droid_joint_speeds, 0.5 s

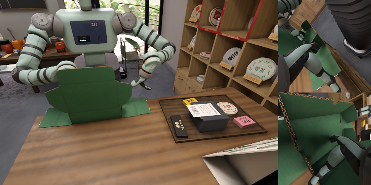R joints 46 28 -46 102 77 -101 -16, 460 -69 891, 41 -33 -85, -12 90 -41, 81, tips 13 -31 89, 18 110 90, 4 111 90. L joints 31 56 -33 112 109 -94 -18, 379 216 900, 0 18 -98, 1 98 18, 81, tips 13 31 89, 18 -111 89, 4 -110 91. Torso joints 294. Base. Camera 1007 63 1336, -81 20 -55, 25 97 0

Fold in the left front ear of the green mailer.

[0.00, 0.00, 0.00, 0.00, 0.00, 0.00, 0.00, 0.00, 0.000, 0.000, 0.000, 0.000, 0.000, 0.000, 0.000, 0.000, 0.000, 0.18, -0.31, -0.23, 0.03, -0.26, -0.02, 0.35, 0.00, 0.000, 0.000, 0.000, 0.000, 0.000, 0.000, 0.000, 0.000, 0.000, 0.000, 0.000, 0.000, 0.000]
